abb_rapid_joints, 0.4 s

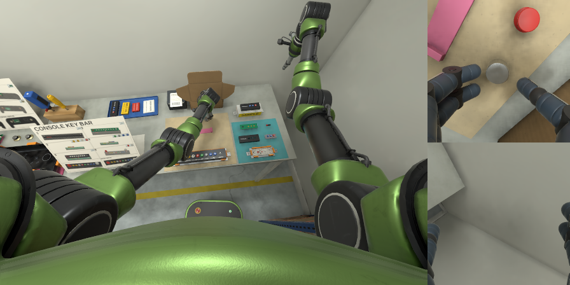R joints 10 60 51 0 -105 0, 858 -358 368, 70 -12 -71, 70 -12 71, 126, tips 0 -75 146, 12 74 147, -12 74 147. L joints -19 38 40 -36 -60 -110, 688 66 46, -3 -2 -100, 79 61 -4, 38, tips 0 28 145, 12 -27 146, -12 -27 146. Torso joints 715. Camera 98 0 895, 43 1 -90, 2 -100 0
T_ROB_R: MoveAbsJ [10.0,59.6,50.6,0.1,-104.9,0.0], vmax, fine, tool0;
T_ROB_R: g_MoveTo 126.1;
T_ROB_R: Set_thumb [0.0,-74.9,145.6];
T_ROB_R: Set_index [11.5,73.7,146.7];
T_ROB_R: Set_middle [-11.5,73.7,146.7];
T_ROB_L: MoveAbsJ [-19.1,38.2,39.8,-36.3,-60.5,-109.8], vmax, fine, tool0;
T_ROB_L: g_MoveTo 38.4;
T_ROB_L: Set_thumb [0.0,28.4,145.4];
T_ROB_L: Set_index [11.5,-27.1,146.2];
T_ROB_L: Set_middle [-11.5,-27.1,146.1];
Set_torso [714.5];

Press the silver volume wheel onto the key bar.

T_ROB_R: MoveAbsJ [10.0,59.5,50.7,0.1,-104.9,0.0], vmax, fine, tool0;
T_ROB_R: Set_thumb [0.0,-74.8,145.6];
T_ROB_R: Set_index [11.5,73.6,146.8];
T_ROB_R: Set_middle [-11.5,73.6,146.8];
T_ROB_L: MoveAbsJ [-19.2,42.2,27.5,-39.6,-53.9,-103.6], vmax, fine, tool0;
T_ROB_L: g_MoveTo 29.0;
T_ROB_L: Set_thumb [0.0,23.4,145.4];
T_ROB_L: Set_index [11.5,-23.1,146.2];
T_ROB_L: Set_middle [-11.5,-23.1,146.1];
